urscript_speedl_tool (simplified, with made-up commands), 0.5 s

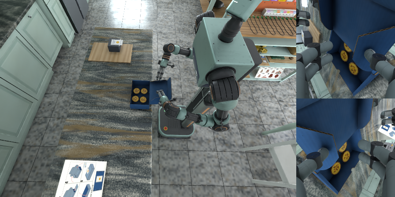R 119 859 613, -25 63 -74, -26 -78 -57, 47, tips 0 -36 144, 12 27 146, -12 29 146. L 114 859 454, -21 63 75, 23 78 -59, 51, tips 0 39 145, 12 -28 147, -12 -29 146. Base. Camera 1910, 3 89 45, 100 -3 0

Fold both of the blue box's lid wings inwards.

right: speedl(in_tool([-0.020, -0.042, -0.055, -0.41, 0.11, 0.17]), a=5)
right: rq_move(179)
right: set_thumb([0.000, 0.009, 0.003])
right: set_index([0.000, 0.000, 0.000])
right: set_middle([0.000, 0.000, 0.000])
left: speedl(in_tool([-0.021, 0.042, -0.053, 0.42, 0.12, -0.17]), a=5)
left: rq_move(177)
left: set_thumb([0.000, -0.016, 0.001])
left: set_index([0.000, 0.000, 0.000])
left: set_middle([0.000, 0.000, 0.000])
set_base([0.000, 0.000, 0.000])
